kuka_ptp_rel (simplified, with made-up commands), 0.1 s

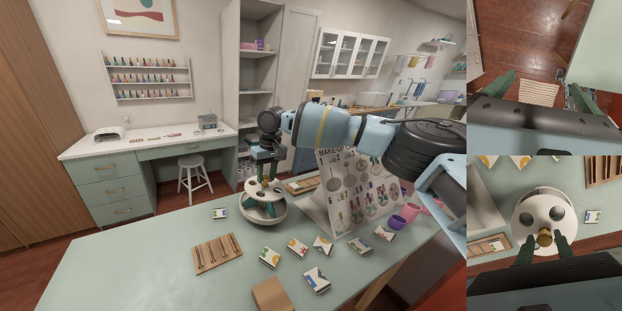R joints 141 42 -107 77 105 -90 35, 600 -314 159, 0 0 -100, 4 100 0, 39. L joints 138 91 -87 127 -78 107 -142, 344 428 169, 1 0 -100, 0 -100 0, 110. Torso joints 362. Base. Camera 215 -34 474, 83 -33 -44, -37 -93 0

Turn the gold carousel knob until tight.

R: PTP_REL {A1 -0.89, A2 0.13, A3 1.53, A4 -0.03, A5 -0.86, A6 -0.69, A7 -11.66}
